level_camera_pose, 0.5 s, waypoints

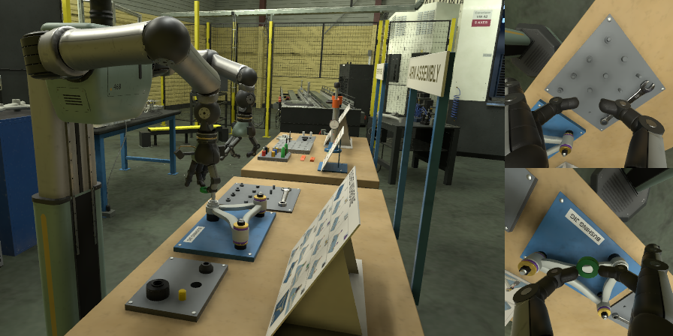R -127 361 1152, -1 100 0, -54 -1 84, 26, tips 0 -24 129, 23 87 141, 0 20 130, -23 88 141. L -25 351 1563, -1 100 1, 89 1 45, 27, tips 0 23 129, 23 -101 131, 0 -21 130, -23 -102 129. Base. Camera 499, 1 24 97, 100 -3 0
R468590538499600500446499584026t500500500i500500500m500500500r500500500 L494588641499600501589501545027t500500500i500500500m500500500r500500500 B500500500

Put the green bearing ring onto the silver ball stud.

R472584563500600501452499588012t500507497i500502499m500490496r500502498 Lt500499500i500497498r500501501
